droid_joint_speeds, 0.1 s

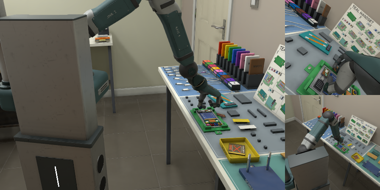R joints 64 50 110 -16 9, 325 -493 29, 9 3 -100, 33 -95 0, 18, tips 17 24 107, 17 70 107, 6 43 74. Torso joints 678. Base. Camera -832 -452 573, 90 20 -38, 21 -98 -3

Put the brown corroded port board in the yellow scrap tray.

[-0.01, 0.02, -0.02, 0.01, 0.01, 0.81, 0.000, 0.000, 0.000, 0.000, 0.000, 0.000, 0.000, 0.000, 0.000, 0.000, 0.000, 0.000, 0.00]
